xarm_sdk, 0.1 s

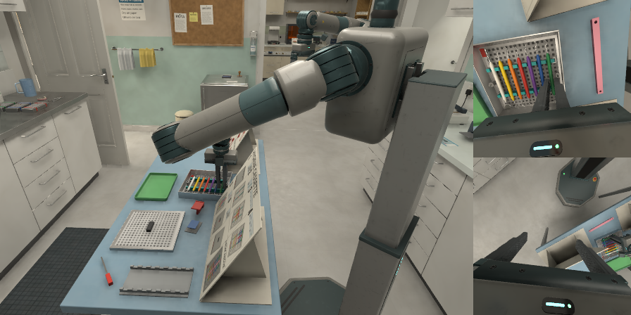R 441 -281 405, 0 0 -100, 0 100 0, 128. L 499 183 27, 0 0 -100, -82 -57 0, 13. Base. Camera -211 884 682, 59 -66 -46, -74 -67 1
right.set_servo_cartesian([440.5, -280.8, 405.3, 179.9, -0.1, 180.0])
right.set_gripper_position(850)
left.set_servo_cartesian([498.8, 182.7, 26.6, 179.9, 0.0, -55.0])
left.set_gripper_position(86)
base.move(0.0, 0.0, 0.0)

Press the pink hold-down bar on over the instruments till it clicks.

right.set_servo_cartesian([440.9, -280.9, 405.2, 179.9, -0.2, 180.0])
left.set_servo_cartesian([495.7, 180.6, 67.7, 179.9, 0.0, -55.0])
base.move(0.0, -0.1, 0.0)
